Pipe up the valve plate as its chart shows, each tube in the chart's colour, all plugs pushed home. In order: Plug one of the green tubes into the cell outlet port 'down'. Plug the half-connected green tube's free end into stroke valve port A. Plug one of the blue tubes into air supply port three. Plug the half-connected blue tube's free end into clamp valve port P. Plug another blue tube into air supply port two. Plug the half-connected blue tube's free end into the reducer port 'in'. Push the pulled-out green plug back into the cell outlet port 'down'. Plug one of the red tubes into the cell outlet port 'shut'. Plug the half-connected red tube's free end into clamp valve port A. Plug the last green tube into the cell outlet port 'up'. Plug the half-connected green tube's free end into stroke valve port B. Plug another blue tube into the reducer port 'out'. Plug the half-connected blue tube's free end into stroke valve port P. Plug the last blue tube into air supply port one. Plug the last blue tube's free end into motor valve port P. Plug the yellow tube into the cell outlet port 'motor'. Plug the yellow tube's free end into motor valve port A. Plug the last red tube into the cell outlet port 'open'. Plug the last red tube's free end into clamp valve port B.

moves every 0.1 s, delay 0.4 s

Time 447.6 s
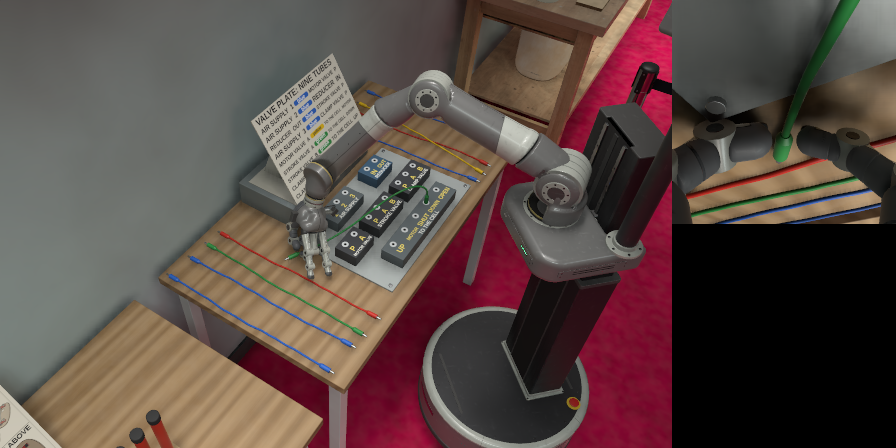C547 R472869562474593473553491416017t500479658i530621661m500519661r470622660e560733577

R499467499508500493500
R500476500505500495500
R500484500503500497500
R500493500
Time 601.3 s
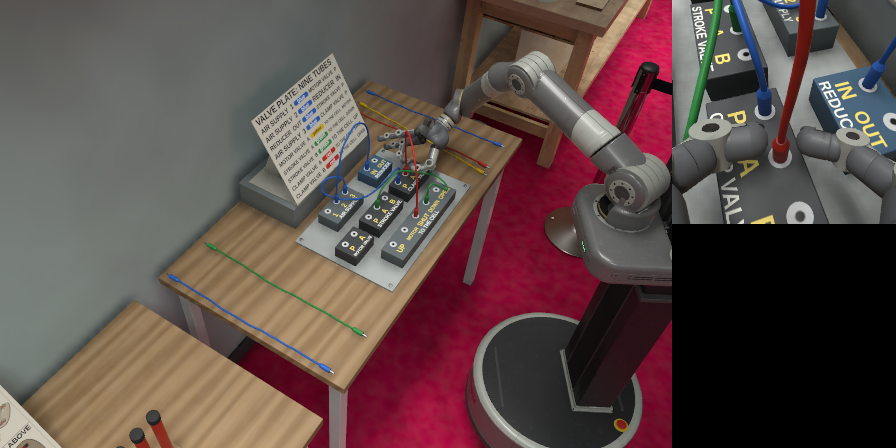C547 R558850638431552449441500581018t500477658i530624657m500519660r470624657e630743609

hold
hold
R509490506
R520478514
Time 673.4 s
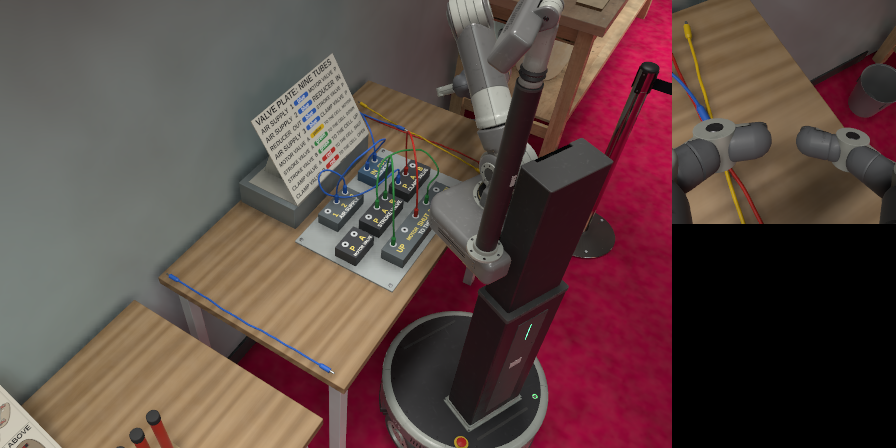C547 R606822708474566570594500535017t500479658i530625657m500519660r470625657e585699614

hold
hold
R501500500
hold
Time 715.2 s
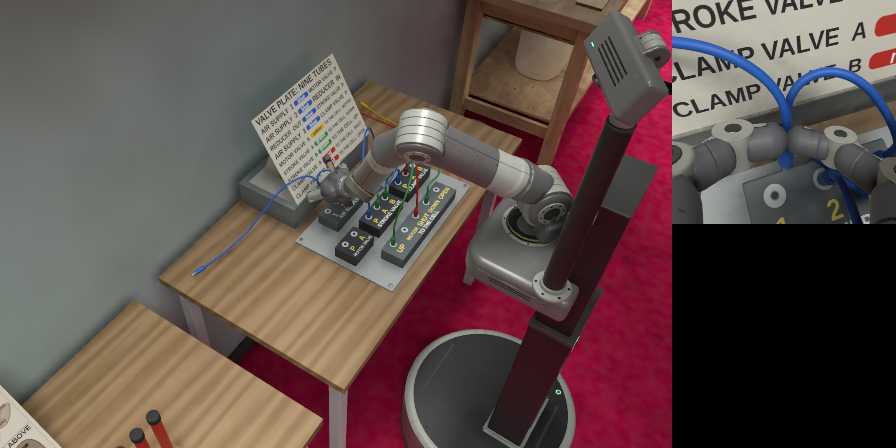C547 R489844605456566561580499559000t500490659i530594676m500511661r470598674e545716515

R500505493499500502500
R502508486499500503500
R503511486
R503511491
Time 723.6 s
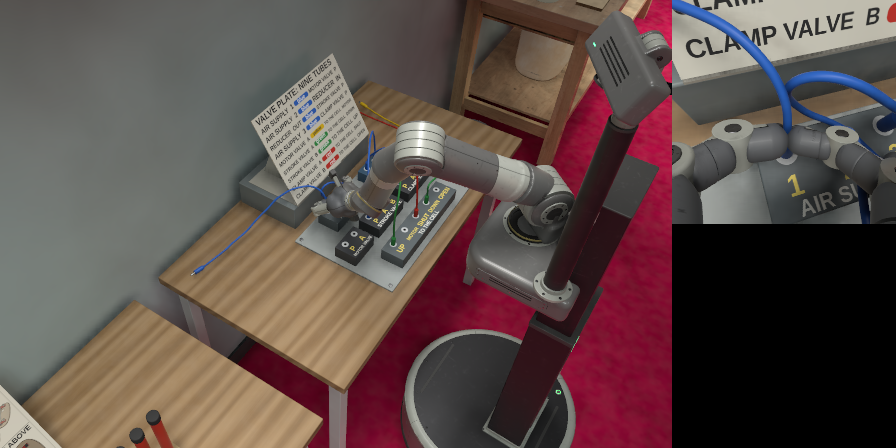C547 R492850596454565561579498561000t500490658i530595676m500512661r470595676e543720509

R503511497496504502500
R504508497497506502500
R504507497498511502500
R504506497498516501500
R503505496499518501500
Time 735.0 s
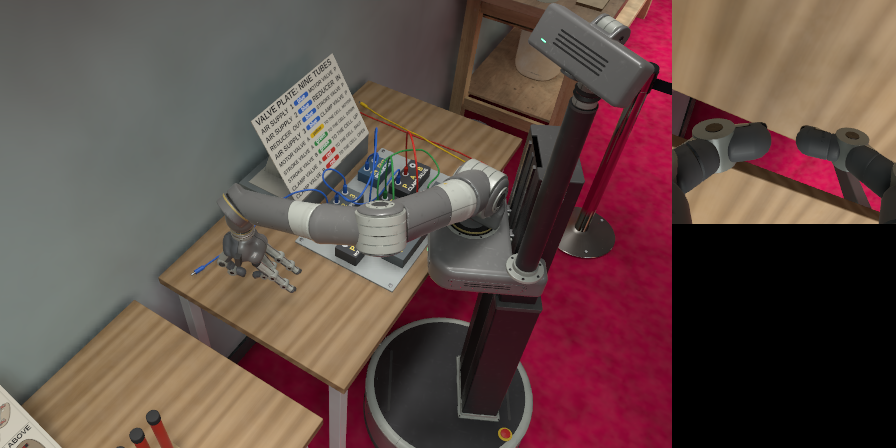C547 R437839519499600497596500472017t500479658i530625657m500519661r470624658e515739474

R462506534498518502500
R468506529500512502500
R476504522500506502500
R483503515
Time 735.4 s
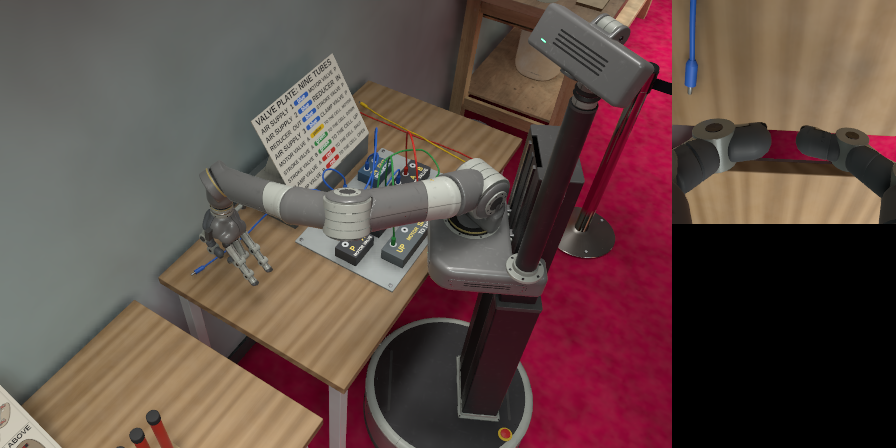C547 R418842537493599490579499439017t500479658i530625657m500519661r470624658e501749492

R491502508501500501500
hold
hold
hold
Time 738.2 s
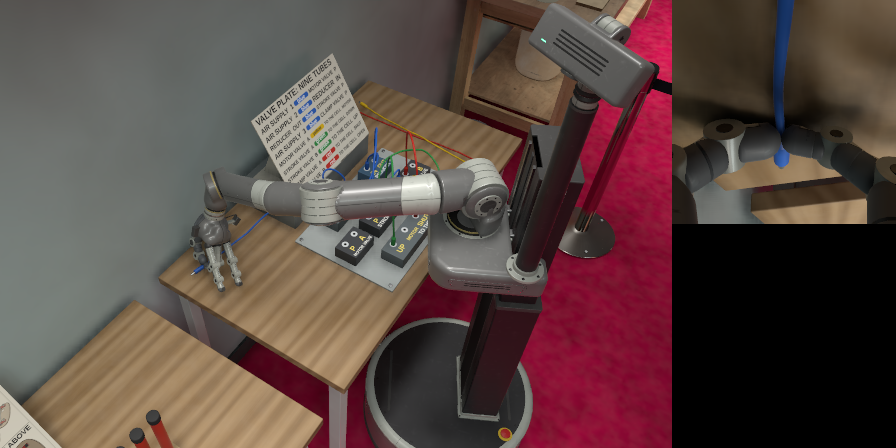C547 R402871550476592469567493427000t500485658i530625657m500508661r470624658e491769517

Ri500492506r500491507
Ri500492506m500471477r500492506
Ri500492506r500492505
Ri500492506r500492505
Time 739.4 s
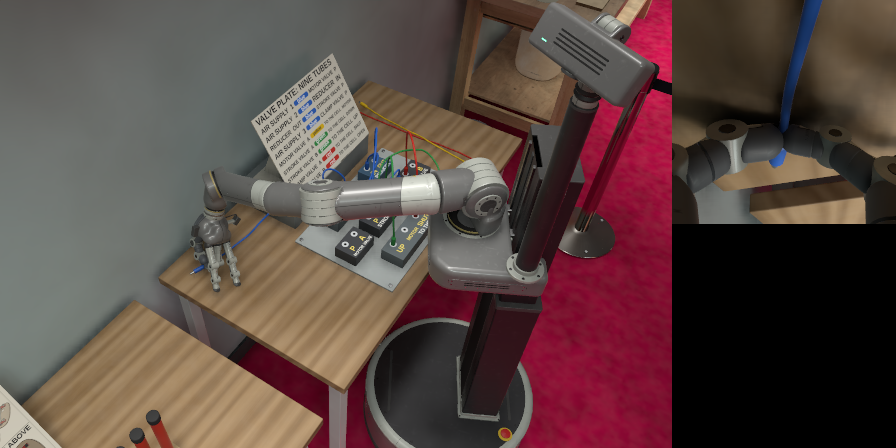C547 R403869550478592469567491427000t500487657i530613667m500508662r470602674e491768516

R531453481502497499500i500497502r500496502e520459466
R535456477503497497500i500496502r500497501e523459467
R538458476503497496500i500496502e527461466
R541462477505496495500i500498501r500499500
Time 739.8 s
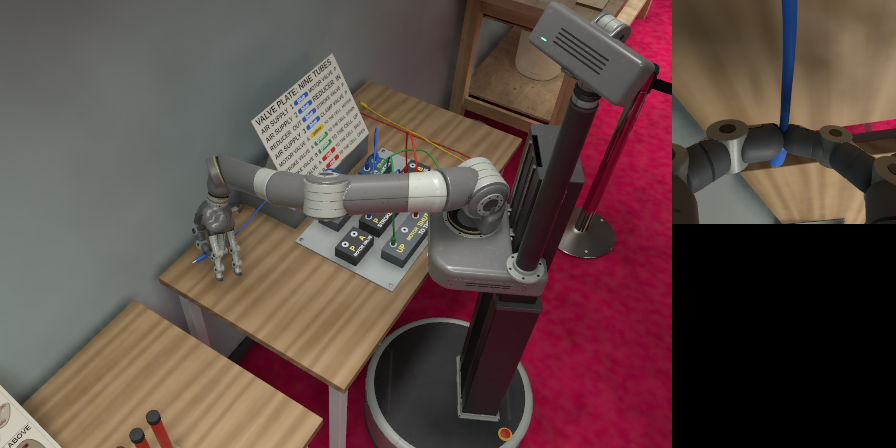C547 R410849545476592470569494428000t500487657i530605672m500508662r470598675e496751504

R543464479506496494500i500498501
R546466484507496493500i500497501
R549468491509496491500t500518489i500498501
R551472500511496490500i500498501
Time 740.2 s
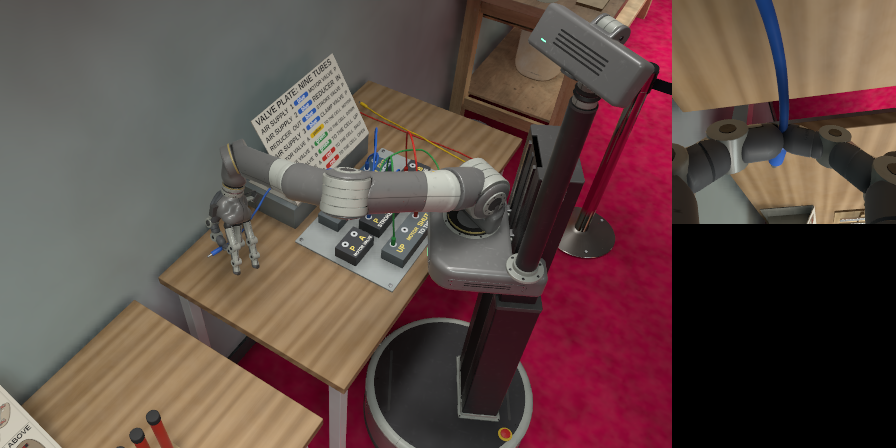C547 R427830535480595474572496431000t500487657i530602674m500508662r470595676e508733488

R552477508513496489500i500497501
R552482518515496487500i500498501m500470476
R551487525516496486500i500498501
R549490529518496486500i500498501
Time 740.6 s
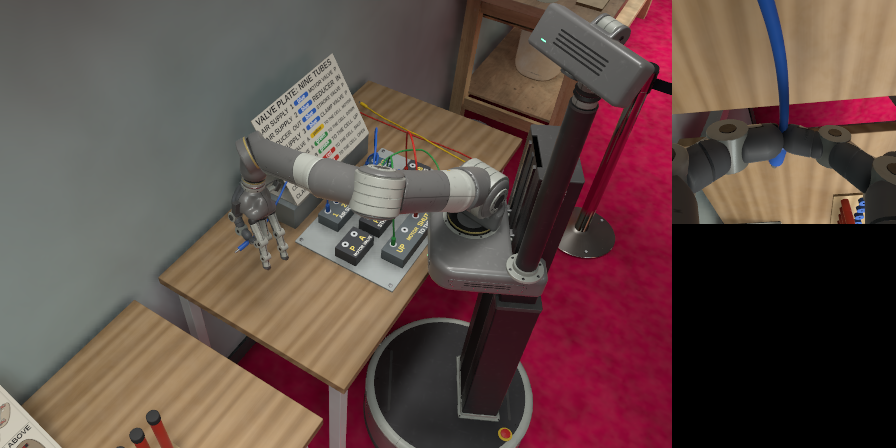C547 R448817531491599486575497434000t500488658i530599675m500508662r470594676e524720476

R548492531520496485500
R548493532521497484500i500499500
R547494533522497484500i500499500
R547498532523497484500
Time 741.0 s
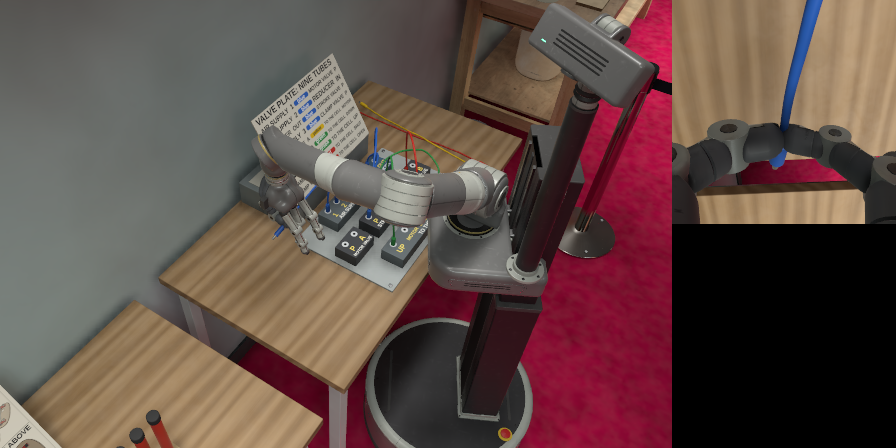C547 R471811541509599510579499439000t500488658i530597676m500508662r470594676e534719468

R548504531523498485500m500469476
R544517529522498486500t500518487
R538531527520498487500
R527544520513499491500
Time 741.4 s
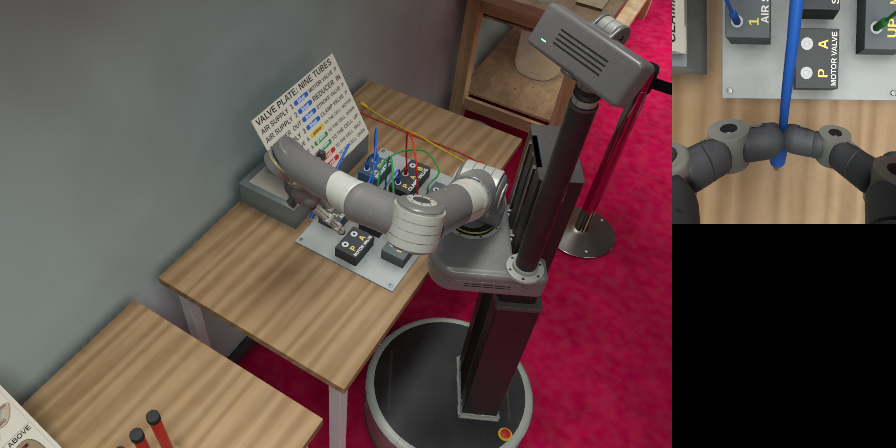C547 R493808555529587540582499442000t500487659i530595676m500508662r470594676e539730456

R517551512t500519487
R509549507502500499500
R504543503e495524500
R501532500e497516500
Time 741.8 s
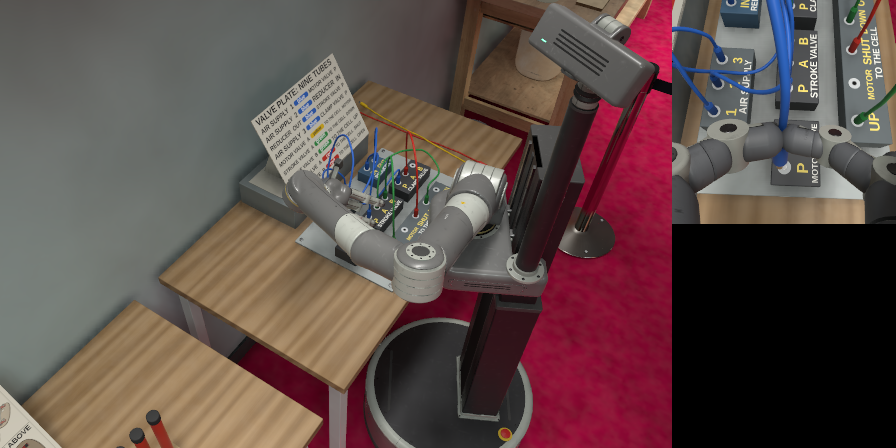C547 R510821567541567562583500445000t500487659i530595676m500508662r470594676e540754447

R500522499e499518500
R499511500e501514498
Rt500518488i500499500m500471478r500499500
R500500500t500516489m500473481
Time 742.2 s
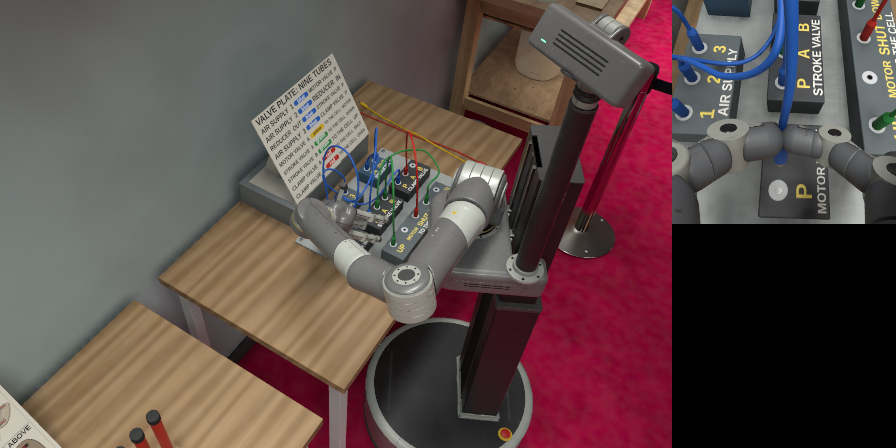C547 R512840568542565563583500444000t500487659i530595676m500508662r470595676e537767447

R501500500499500501500t500513491i500496502m500478485r500496502
Rt500510494m500483489
Ri500499501r500499501
Rt500510493i500501499r500501499
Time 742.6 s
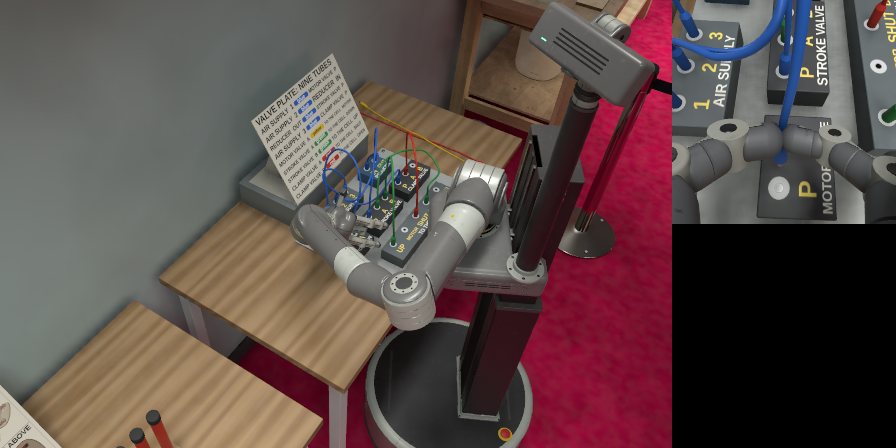C547 R512843568542565563583500445000t500487659i530594676m500508662r470594676e537770447

Ri500502499r500502499
Ri500502499r500502499
Rr500502499
hold
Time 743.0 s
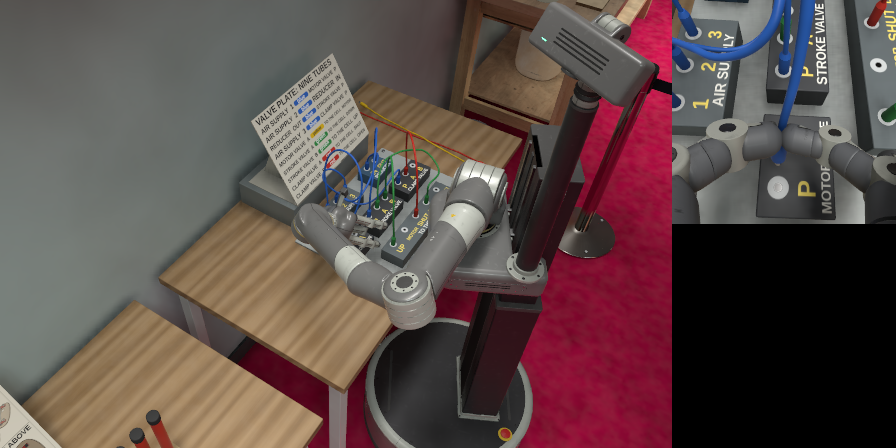C547 R512843568541566563583500445000t500486660i530592678m500508662r470592678e537770447

R497504496
R494508490
R495511490500500499500
R497512493e504515498
R498512496e505520498
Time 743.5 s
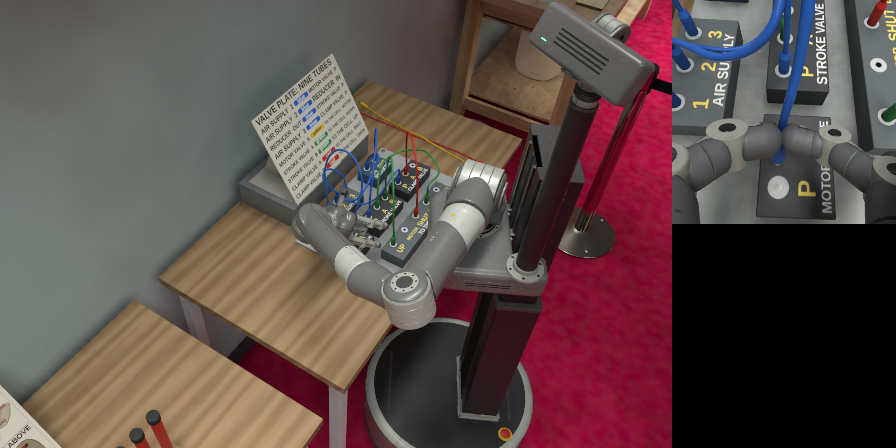C547 R512843568541566563583500445000t500486660i530594677m500508662r470594676e538770447

R498510498e503516499
R497507497t500511493i500501500m500482488e501509500
R496506494t500513492m500479486r500501500
R495506493t500515490m500476483
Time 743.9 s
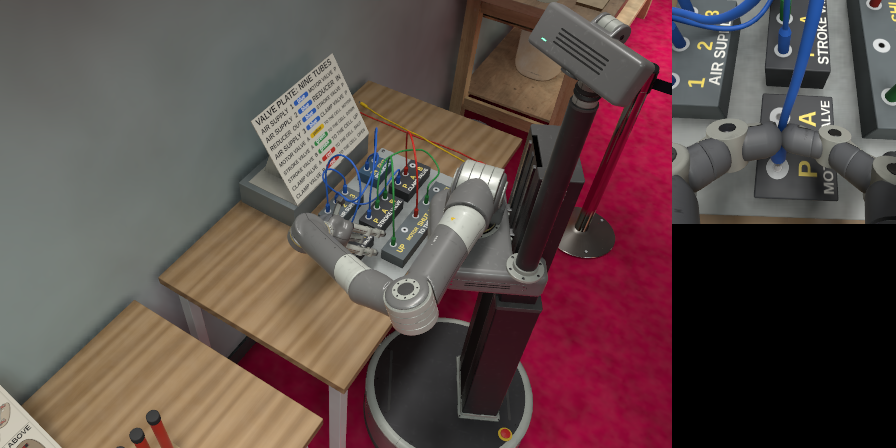C547 R510848564542565563583500445000t500486660i530594677m500508662r470594676e540776446

R496506494t500517489m500474481
R497506496t500518488m500472479
R499506498t500520487m500470477
R499506498
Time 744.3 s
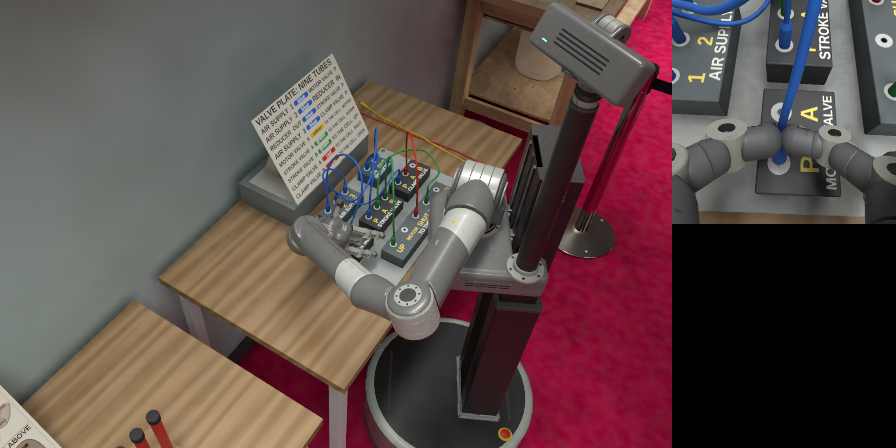C547 R509849563542566563583500445000t500486659i530595677m500507662r470595676e540778445

R498506498
R499506499
hold
R500503500
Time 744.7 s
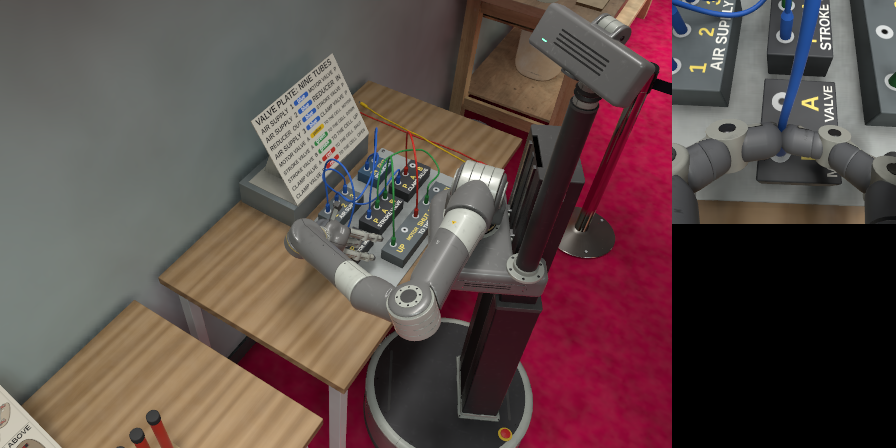C547 R508849561542566563583500445000t500487659i530595677m500507661r470595676e541779445

hold
hold
hold
hold
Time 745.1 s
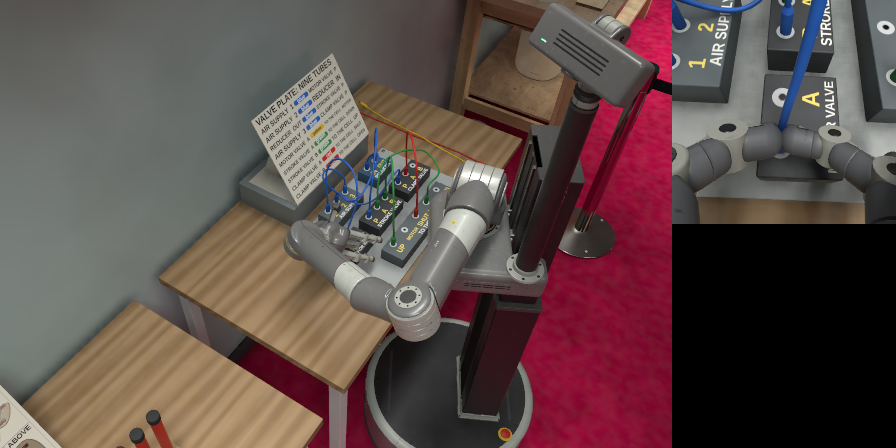C547 R508850561542566563583500445000t500487659i530595677m500507661r470595676e541779445

R500500500
R500498500i500500499
R500498500t500513490i500508496m500479484r500507496
R500498500t500502496i500520488m500496494r500517491
Rt500493498i500528482m500510498r500522487
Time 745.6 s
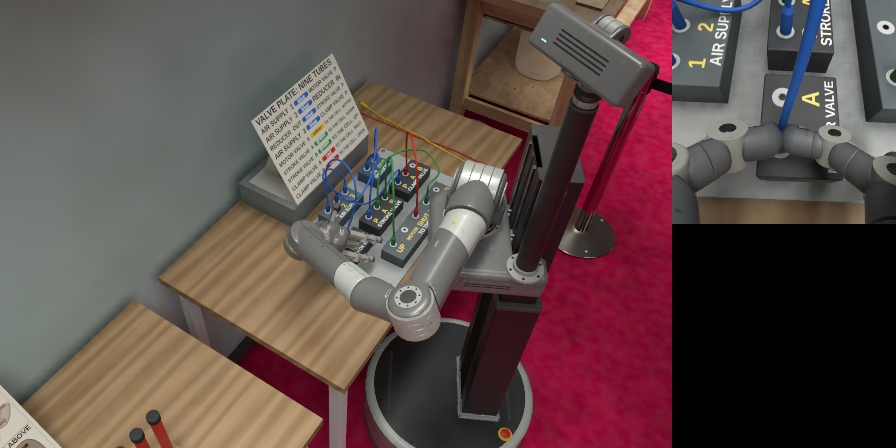C547 R508850561542566563583500445000t500487659i530595677m500507661r470595676e541779445

Rt500492498m500512498r500522485
Rt500492500i500514490m500513500r500515489
Rt500496501m500506501r500509492
hold
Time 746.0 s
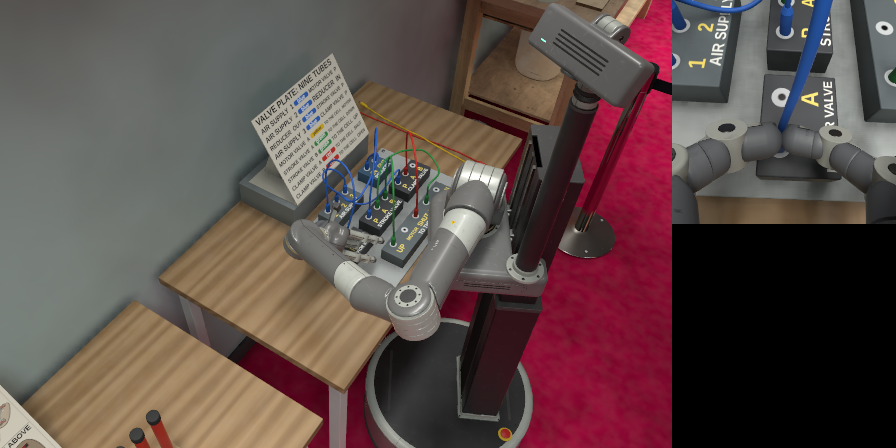C547 R508850561542566562583500445000t500486658i530611667m500509660r470609669e541778445

Rm500499500
Rr500501499
Ri500502498m500499500
hold
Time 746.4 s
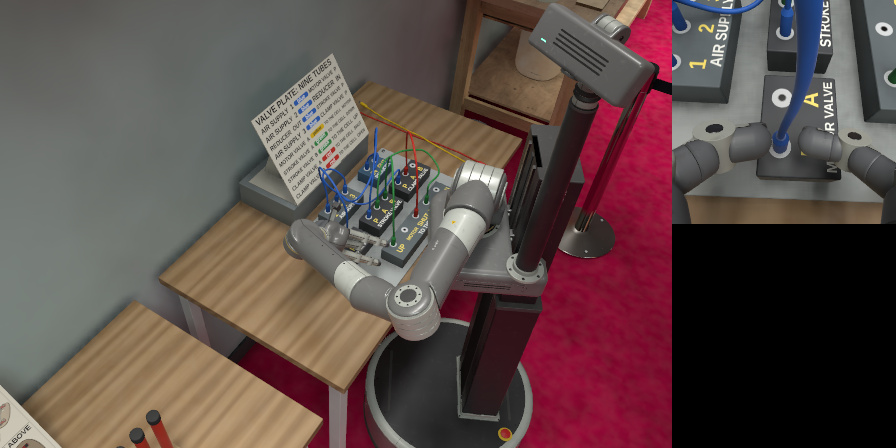C547 R508849561542566563583500445018t500479658i530624658m500520660r470624658e541778445

hold
hold
Ri500503497
hold
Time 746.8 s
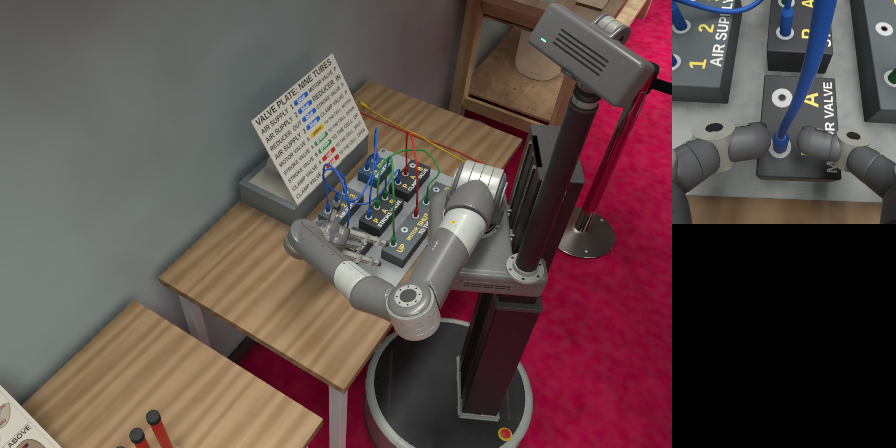C547 R508849561542566562583500445017t500479658i530623659m500519660r470625656e541778445

hold
R495488492
R489474484
R486461478498500502500
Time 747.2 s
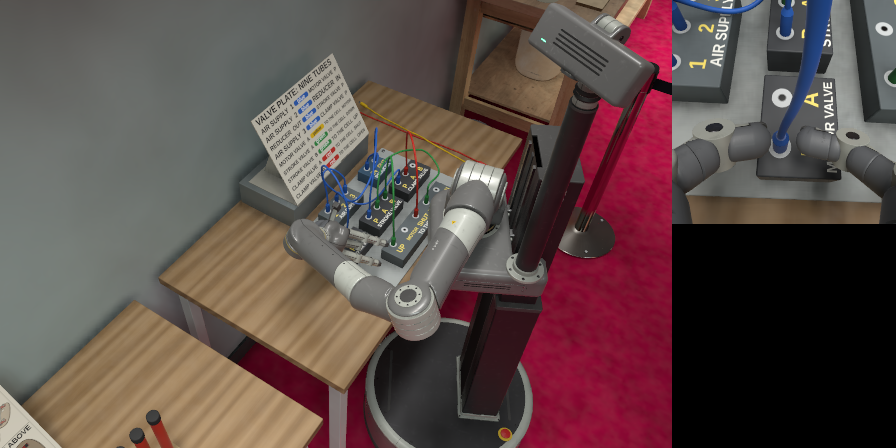C547 R508849561542566563583500445017t500479658i530623659m500519660r470625656e541778445

R485452477495500503500
R487445480490500506500
R489441483487501508500
R491440486485501509500
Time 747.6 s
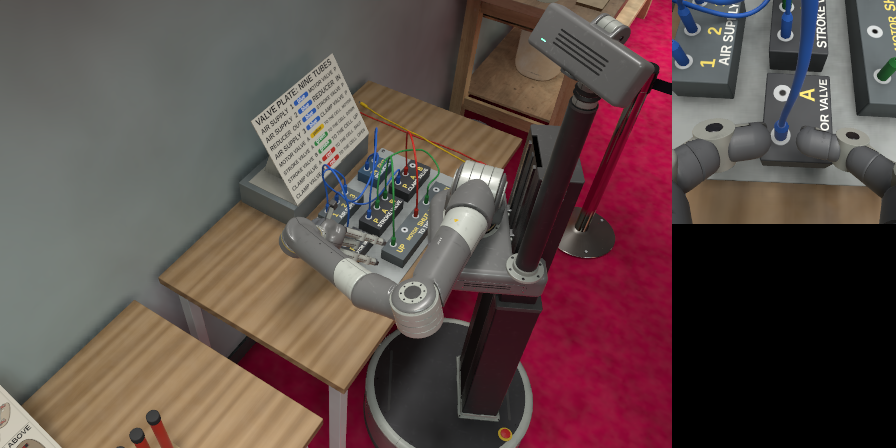C547 R503839555540567562584500445017t500479658i530622659m500519660r470625656e543770444

R491440490485499509500e512430519
R491440500485493508500
R492442512486486507500
R494454529487480506500
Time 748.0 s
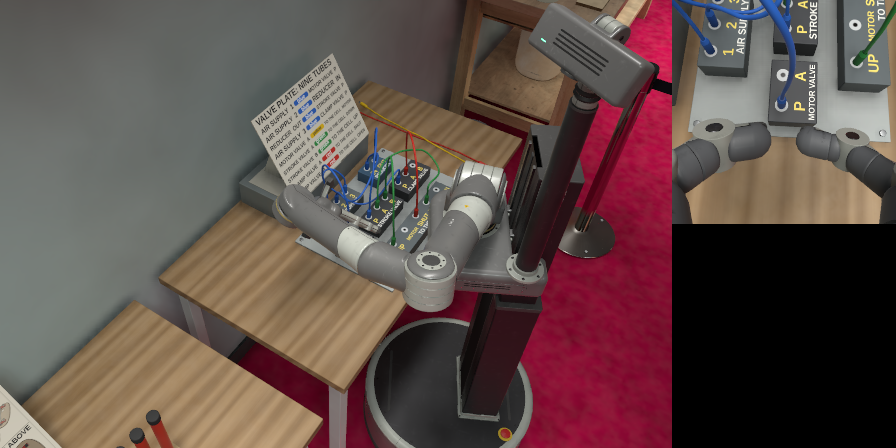C547 R498814546531582548584500445017t500479658i530622659m500519660r470625656e547743446

R495468544488476504500e499450539
R496482551490475503500e492457544
R496492552492474502500e492460549
R498497553494473501500e493461556
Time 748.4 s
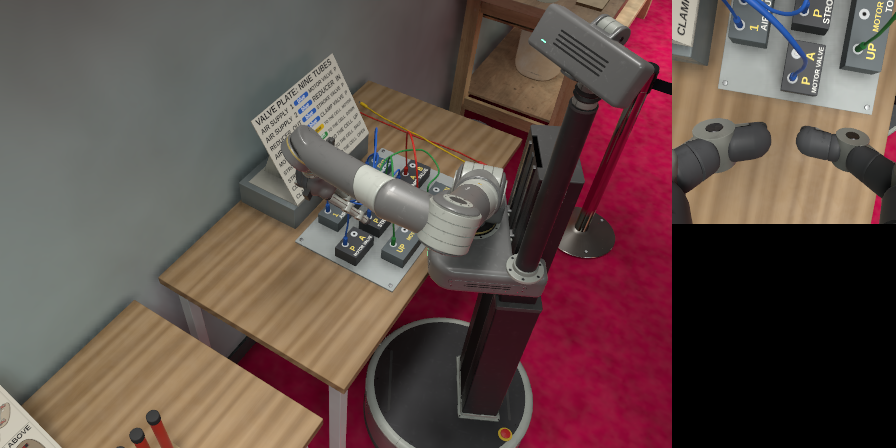C547 R494790551513593533593500463017t500479658i530622659m500519660r470625656e554714459

R499499553495472500500e494466558
R499500550496474500500e496473556
R499501546497477500500
R498501543499479500500e496484548
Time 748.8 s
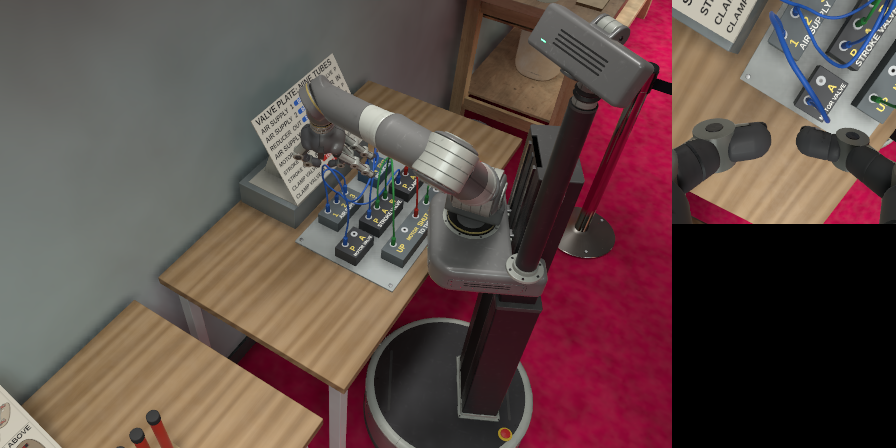C547 R492785574500598522600499502017t500479658i530622659m500519660r470625656e550695482

R498504541500480501500e487495535
R498507540500481501500e477505527
R498513537500483500500e474509526
R499523533500484500500e477508529
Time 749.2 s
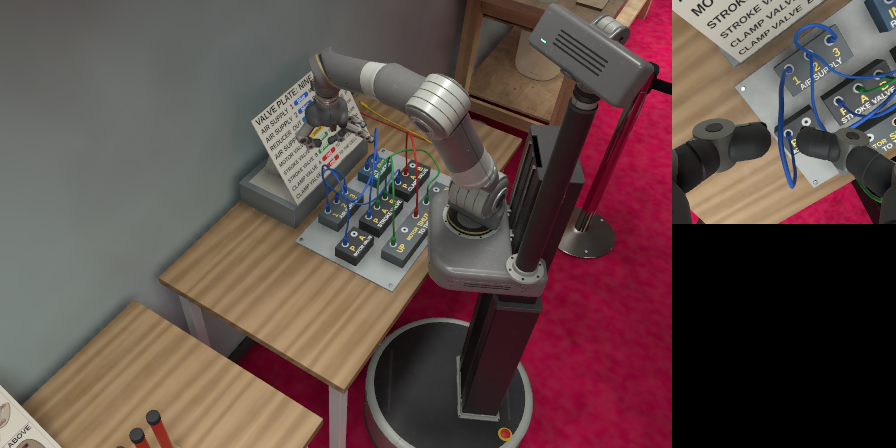C547 R492785594494599515592499539017t500479658i530622659m500519660r470625656e548685506

R499529525500488501500
R499526513501494501500
R500519503
R500510498
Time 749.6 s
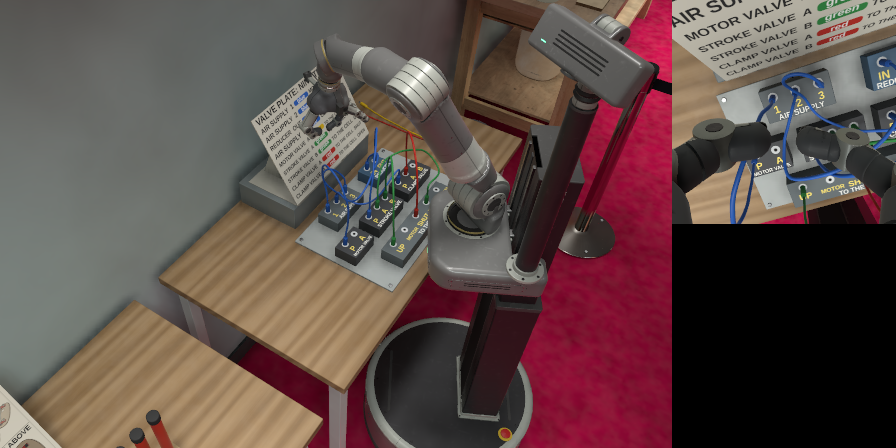C547 R492791611491599512578500562017t500479658i530622659m500519660r470625656e538688519

hold
hold
R500500500
B498500498
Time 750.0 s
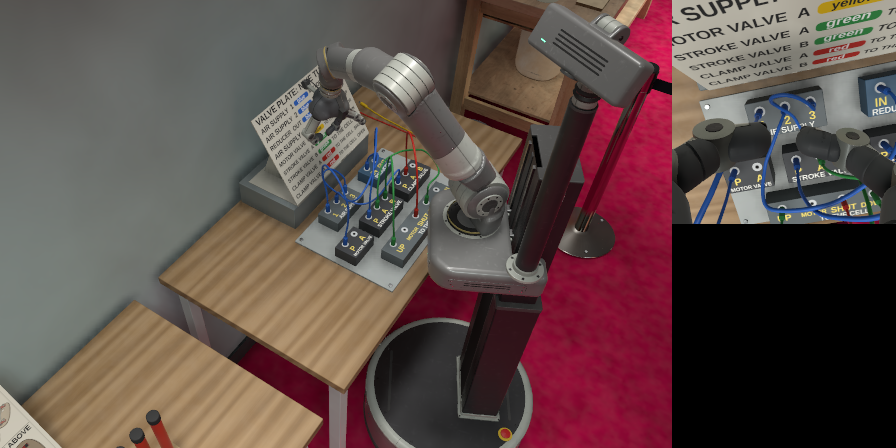C547 R492800614489599512575500566017t500479658i530622659m500519660r470625656e534690524

B491500489
B479500477
B467501467
B457501459
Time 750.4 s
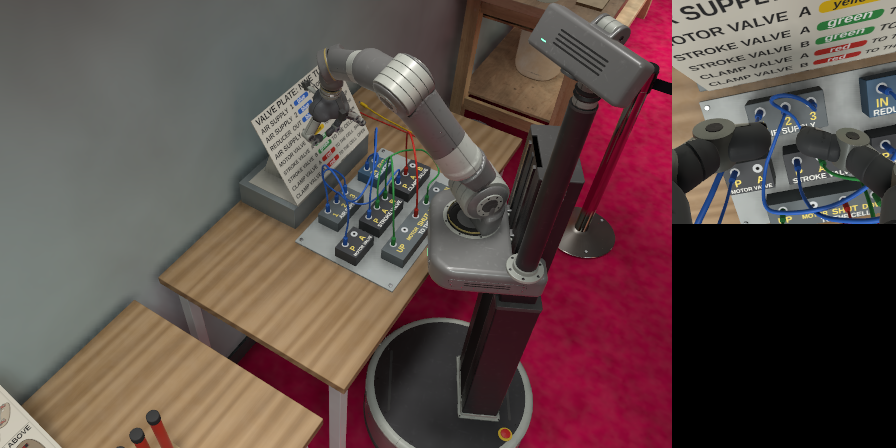C547 R492800615490599512575500566017t500479658i530622659m500519660r470625656e534690524

R502499500 B449501450
R501500500 B443502442
B440502435
B440502434
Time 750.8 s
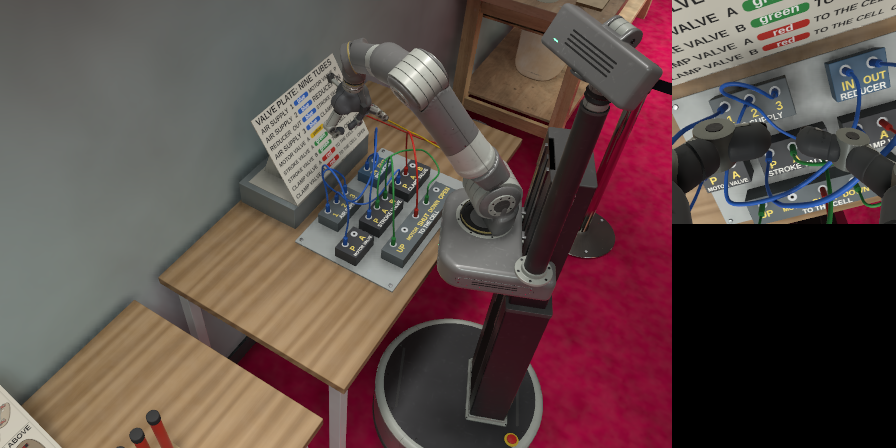C547 R517800625491599513583500556017t500479658i530622659m500519660r470625656e548690530

B442502434
R499500500 B447502438
B454501446
R499500500 B464501458
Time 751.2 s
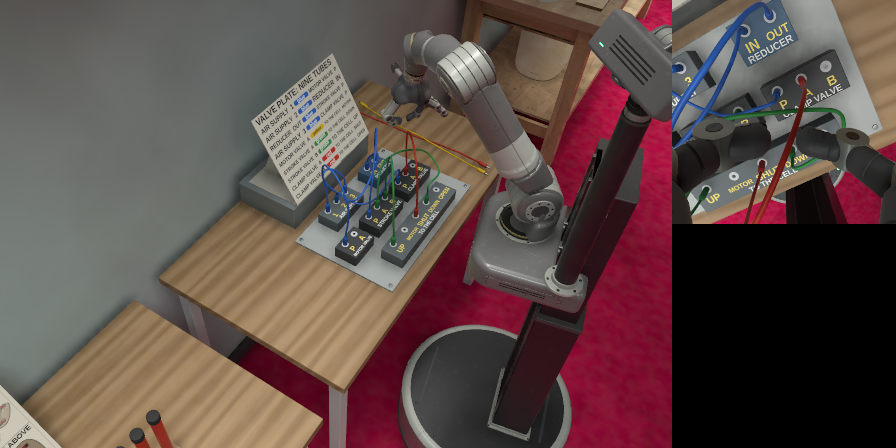C547 R564800635494599515592500539017t500479658i530622659m500519660r470625656e575690535

B475500469
B487500484
R496501500
hold
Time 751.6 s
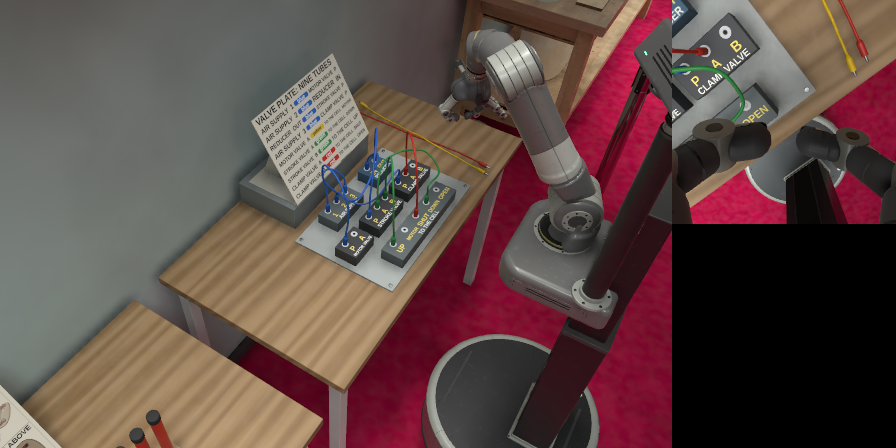C547 R603800635496599516597500523017t500479658i530622659m500519660r470625656e597690536

R499500500
hold
hold
hold
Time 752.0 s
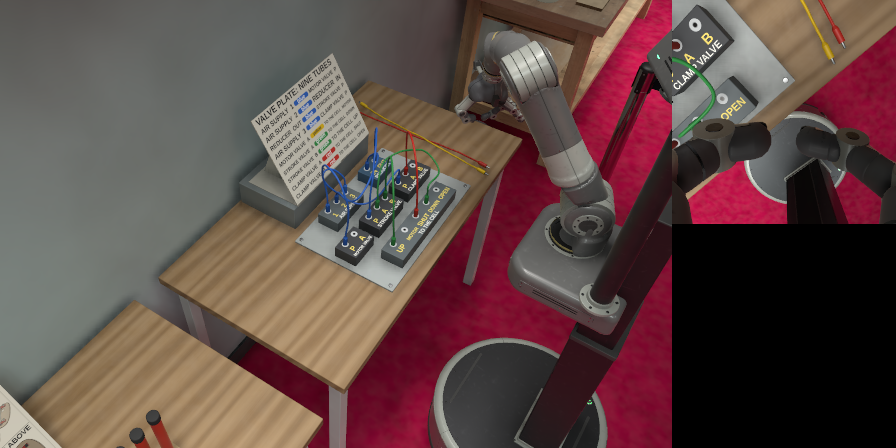C547 R608800635497599516598500520017t500479658i530622659m500519660r470625656e600690535

hold
hold
R504514508498496499500
R506528517495491499500
